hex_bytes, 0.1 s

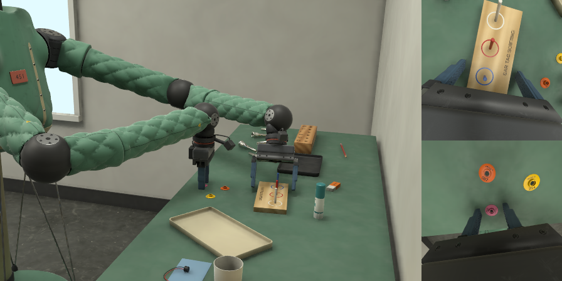R -12 559 1446, 0 100 0, -18 0 -98, 48. L 199 545 1398, -9 87 -49, -98 0 18, 110. Camera 1391, 1 28 96, 100 -2 0

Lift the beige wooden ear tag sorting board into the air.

8008008008008008009037EA7FC819800800800000
